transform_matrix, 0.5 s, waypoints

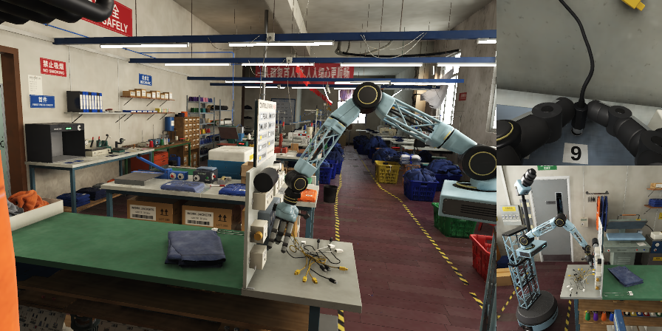R 791 259 132, 22 8 -97, -38 92 -1, 9, tips 0 -16 175, 30 98 176, 0 16 177, -30 95 177. Base. Camera 140 1655 702, 50 -85 -15, -86 -51 3
matrix: -0.898 -0.380 0.221 0.791 -0.371 0.925 0.084 0.259 -0.236 -0.006 -0.972 0.132; gripper: 0.009; thumb: 0.000 -0.016 0.175; index: 0.030 0.098 0.176; middle: 0.000 0.016 0.177; ring: -0.030 0.095 0.177
base: 0.000 0.000 0.000

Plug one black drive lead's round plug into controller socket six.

matrix: -0.898 -0.380 0.222 0.799 -0.371 0.925 0.085 0.261 -0.238 -0.006 -0.971 0.132; gripper: 0.000; thumb: 0.000 0.004 0.165; index: 0.030 0.097 0.176; middle: 0.000 -0.015 0.161
